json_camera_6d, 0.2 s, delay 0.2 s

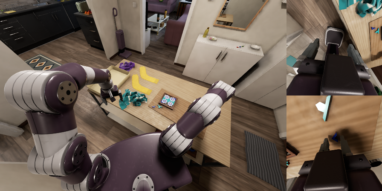R 460 198 883, 0 59 81, 73 55 -40, 38. L -198 36 648, 0 59 80, 96 -24 17, 94. Base. Camera 877, 0 -59 -81
{"right": {"position": [0.460, 0.198, 0.883], "rotation": [0.685, -0.586, 0.432, 0.728, 0.554, -0.403], "gripper": 0.038}, "left": {"position": [-0.198, 0.036, 0.648], "rotation": [-0.293, -0.769, 0.568, 0.956, -0.236, 0.174], "gripper": 0.094}, "base": [0.000, 0.000, 0.000]}

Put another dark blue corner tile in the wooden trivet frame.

{"right": {"position": [0.459, 0.207, 0.893], "rotation": [0.685, -0.586, 0.433, 0.728, 0.554, -0.404], "gripper": 0.032}, "left": {"position": [-0.199, 0.036, 0.648], "rotation": [-0.293, -0.770, 0.567, 0.956, -0.237, 0.173], "gripper": 0.094}, "base": [0.000, 0.000, 0.000]}
